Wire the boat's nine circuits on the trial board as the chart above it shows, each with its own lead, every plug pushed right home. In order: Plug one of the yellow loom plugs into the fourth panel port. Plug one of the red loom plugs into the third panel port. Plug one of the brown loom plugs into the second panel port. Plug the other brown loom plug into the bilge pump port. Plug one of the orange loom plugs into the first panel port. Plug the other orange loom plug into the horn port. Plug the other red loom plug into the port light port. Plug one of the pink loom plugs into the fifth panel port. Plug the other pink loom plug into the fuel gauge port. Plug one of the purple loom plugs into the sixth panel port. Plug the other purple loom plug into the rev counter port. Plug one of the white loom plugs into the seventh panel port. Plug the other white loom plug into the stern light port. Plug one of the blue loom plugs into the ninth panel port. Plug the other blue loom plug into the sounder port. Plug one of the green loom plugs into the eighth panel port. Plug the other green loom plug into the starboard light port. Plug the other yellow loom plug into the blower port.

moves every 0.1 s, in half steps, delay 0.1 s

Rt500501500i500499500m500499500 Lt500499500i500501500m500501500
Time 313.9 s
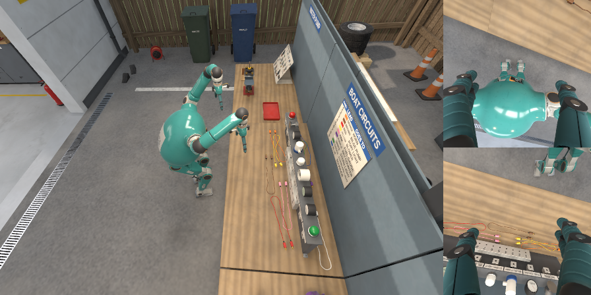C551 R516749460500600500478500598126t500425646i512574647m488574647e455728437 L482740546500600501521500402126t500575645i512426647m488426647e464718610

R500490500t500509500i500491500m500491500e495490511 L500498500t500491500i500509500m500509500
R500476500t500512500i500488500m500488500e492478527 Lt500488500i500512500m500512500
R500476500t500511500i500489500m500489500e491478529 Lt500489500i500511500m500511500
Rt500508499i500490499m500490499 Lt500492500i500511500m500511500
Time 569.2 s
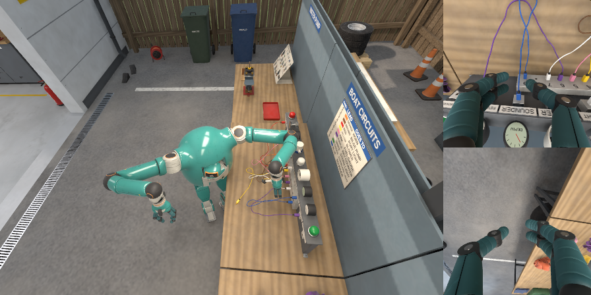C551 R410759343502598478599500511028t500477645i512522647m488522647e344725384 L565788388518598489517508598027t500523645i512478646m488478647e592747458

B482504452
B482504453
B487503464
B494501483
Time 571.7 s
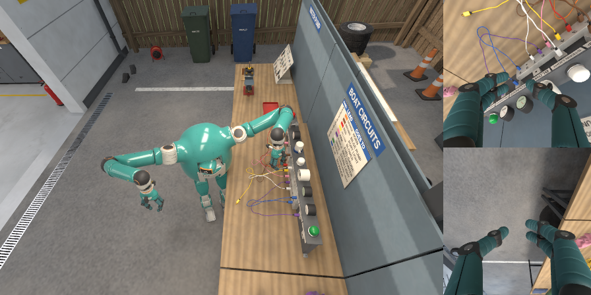C551 R393759358499598478600500497028t500477645i512522647m488522647e333725407 L569760418514597482579500562027t500523645i512478646m488478647e588725494

hold
L504498502
L513496501501504498500
L523492502502508496500
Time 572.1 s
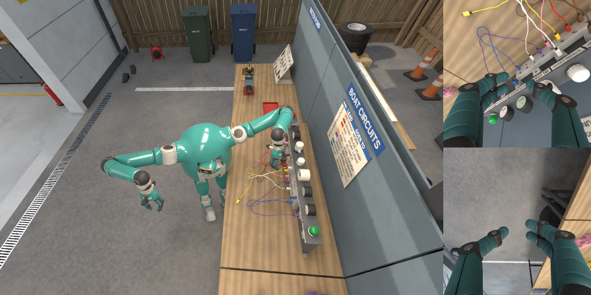C551 R393759358499598478600500497028t500477645i512522647m488522647e333725407 L569759418514597482579500562027t500523645i512478646m488478647e587725495

L535488505501510494500
L546484510501512492500
L557482514502516490500e490494528
L568480519502518490500e488496532
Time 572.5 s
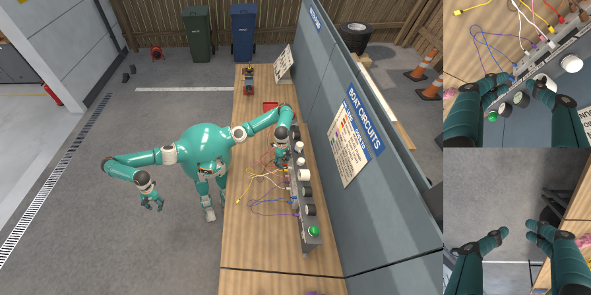C551 R393759358499598478600500497028t500477645i512522647m488522647e333725407 L578757419517597482584495555027t500523645i512478646m488478647e585724500

L576476527503518488500e486496537
L584476537504520486500e484496541
L588478548506522487500e482498545
L590480558508522488500e481502544
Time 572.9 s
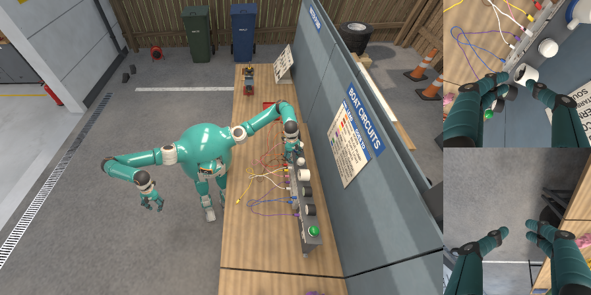C551 R393759358499597478600500497028t500477645i512522647m488522647e333724408 L595752426523596481590487541027t500523645i512478646m488478647e582723508

L591484567508522486500e481506544
L586488573509522489500e478508545
L580492581509520491500e478508545
L574502585510520491500e479514541
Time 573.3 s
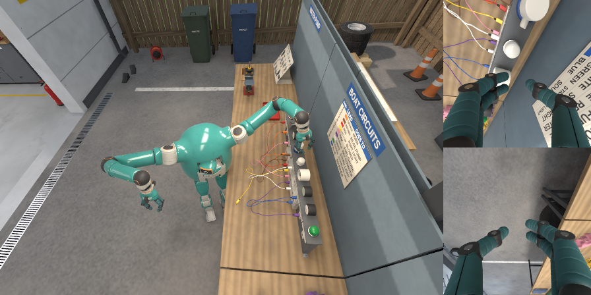C551 R393759358499598478600500497028t500477645i512522647m488522647e333725407 L614748441527595483594477525027t500523645i512478646m488478647e577724518

L564502583510518493500e481514538
L554508576509516495500e484514532
L544508572509514495500e483514529
L534510561508510497500e486512522
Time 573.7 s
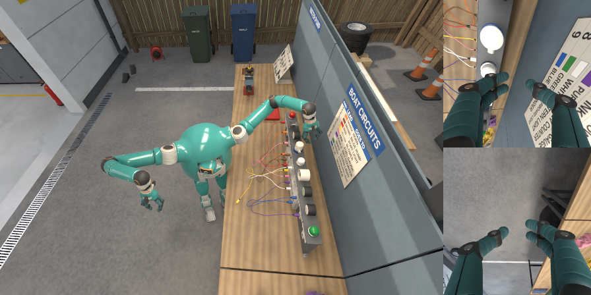C551 R393759358499597478600500497028t500477645i512522647m488522647e333725407 L627749459529595485596473511027t500523645i512478646m488478647e573728525

L525510548505508498500e491510516
L516508533503506499500
L508506517503504499500
hold
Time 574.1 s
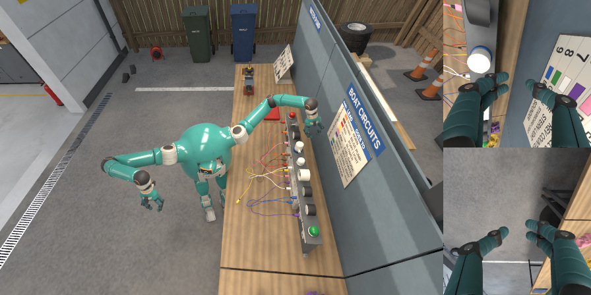C551 R393759358499597478600500497028t500477645i512522647m488522647e333725407 L632751468529595487596471504027t500523645i512478646m488478647e571729528

hold
L500498500
hold
L507508499501500503500
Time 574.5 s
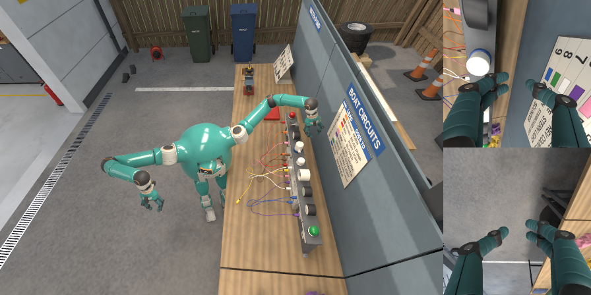C551 R393759358499598478600500497028t500477645i512522647m488522647e333725407 L632751469529595488596471504027t500523645i512478646m488478647e571729528

L526536496500500509500
L544568495502498516500
L549596493502498521500
L544612495501500522500
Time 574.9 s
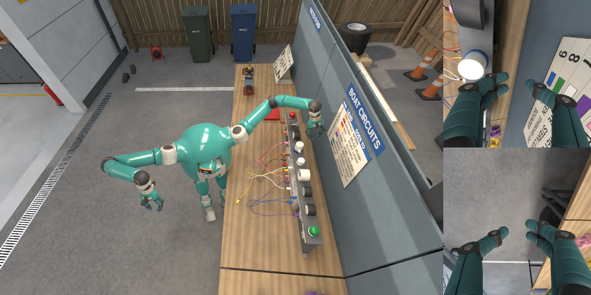C551 R393759358499598478600500497028t500477645i512522647m488522647e333725407 L639762468521597489598479504027t500523645i512478646m488478647e575729523

L532618497501500522500
L521620498502500521500
L512618499502500516500
L504616500501500513500
